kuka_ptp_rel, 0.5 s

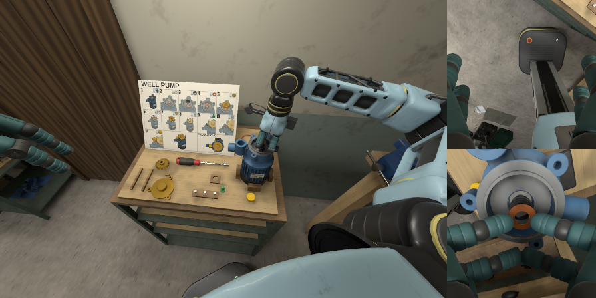R joints 103 79 -95 123 97 -95 97, 387 -306 1012, 0 0 -100, 62 -79 0, 13, tips 19 -14 109, 19 15 110, -19 6 108, -19 -7 108. L joints 152 49 -116 110 -47 100 -35, 362 196 1205, 0 0 -100, 0 -100 0, 112, tips 19 66 131, 19 -66 131, -19 -66 131, -19 66 131. Torso joints 698. Base. Head -24 49. Camera 124 -33 1395, 60 -27 -75, -41 -91 0

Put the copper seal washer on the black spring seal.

R: PTP_REL {A1 -1.39, A2 0.17, A3 -0.67, A4 0.29, A5 -1.37, A6 1.54, A7 0.00}
R: GRIP(0.0)
